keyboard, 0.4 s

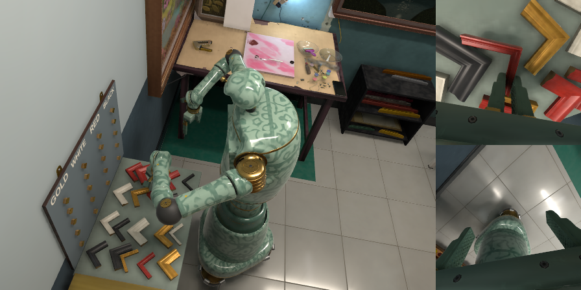R 27 1396 1377, 0 100 -1, 56 1 83, 110. L -113 1338 909, -9 100 1, -72 -8 69, 10. Base. Camera 1389, 9 74 67, 99 -12 0

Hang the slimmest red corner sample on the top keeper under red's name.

L> a22 r64 i1 e1 j17 x10
